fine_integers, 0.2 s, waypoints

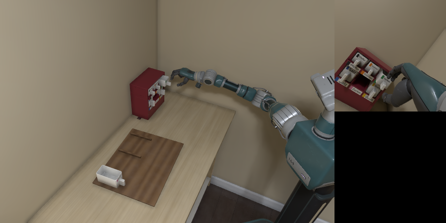R 394 -765 223, 50 -42 -76, 58 -49 65, 40, tips 15 19 125, 24 74 125, 7 74 125, -10 40 66, -21 39 60. Base. Camera 777 494 1050, -20 -75 -63, -97 24 2
39363,-76528,22276,22419,10425,3820,3992,1535,1903,12471,2384,7390,12543,666,7400,12523,-971,4027,6579,-2135,3924,5955,0,0,0

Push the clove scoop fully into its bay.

39468,-76399,18377,22224,10318,3985,4051,1537,1860,12473,2378,7369,12538,661,7334,12519,-973,4032,6583,-2114,3935,5954,2,4,8
